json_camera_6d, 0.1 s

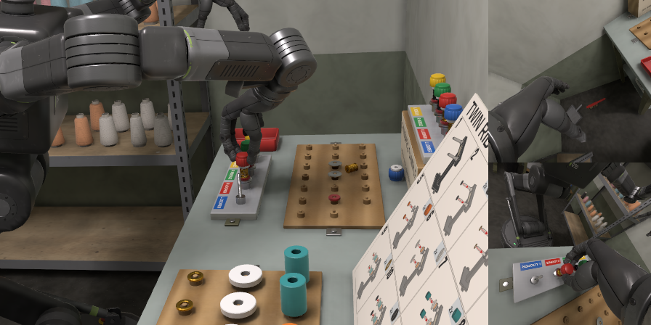R -1 -13 1137, 4 91 41, -67 -28 69, 19, tips 12 30 124, 25 63 125, 7 65 126, -10 43 56, -22 42 51. L -56 -315 1563, 7 92 39, -99 11 -8, 96, tips 15 12 123, 21 -106 124, 4 -106 125, -13 -107 122, -28 -104 102. Base. Camera 508, -7 -92 -39
{"right": {"position": [-0.001, -0.013, 1.137], "rotation": [-0.742, 0.308, -0.596, -0.669, -0.280, 0.688], "gripper": 0.019, "thumb": [0.012, 0.030, 0.124], "index": [0.025, 0.063, 0.125], "middle": [0.007, 0.065, 0.126], "ring": [-0.010, 0.043, 0.056], "little": [-0.022, 0.042, 0.051]}, "left": {"position": [-0.056, -0.315, 1.563], "rotation": [0.118, 0.377, -0.919, -0.991, 0.109, -0.083], "gripper": 0.096, "thumb": [0.015, 0.012, 0.123], "index": [0.021, -0.106, 0.124], "middle": [0.004, -0.106, 0.125], "ring": [-0.013, -0.107, 0.122], "little": [-0.028, -0.104, 0.102]}, "base": [0.000, 0.000, 0.000]}

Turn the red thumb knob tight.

{"right": {"position": [-0.001, -0.013, 1.136], "rotation": [-0.746, 0.306, -0.591, -0.664, -0.282, 0.692], "gripper": 0.019, "thumb": [0.011, 0.029, 0.124], "index": [0.025, 0.064, 0.125], "middle": [0.007, 0.066, 0.126], "ring": [-0.011, 0.042, 0.056], "little": [-0.021, 0.041, 0.051]}, "left": {"position": [-0.057, -0.315, 1.563], "rotation": [0.118, 0.376, -0.919, -0.991, 0.109, -0.083], "gripper": 0.096, "thumb": [0.015, 0.012, 0.123], "index": [0.021, -0.106, 0.124], "middle": [0.004, -0.106, 0.125], "ring": [-0.013, -0.107, 0.122], "little": [-0.028, -0.104, 0.102]}, "base": [0.000, 0.000, 0.000]}
